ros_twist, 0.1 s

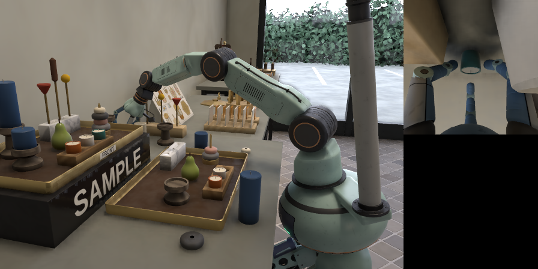R 620 -465 37, 54 -18 -82, 66 70 28, 56, tips 0 -36 147, 32 18 147, -31 18 147. Base. Camera 391 941 428, -8 -95 -29, -100 8 1

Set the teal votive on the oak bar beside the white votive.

twist: {linear: {x: 0.000, y: 0.000, z: 0.000}, angular: {x: 0.00, y: 0.00, z: 0.00}}
gripper: {position: 0.047}
thumb: {thumb_x: 0.000, thumb_y: 0.000, thumb_z: 0.000}
index: {index_x: -0.011, index_y: -0.005, index_z: 0.000}
middle: {middle_x: 0.016, middle_y: -0.005, middle_z: 0.000}
cmd_vel: {linear: {x: 0.000, y: 0.000}, angular: {z: 0.00}}
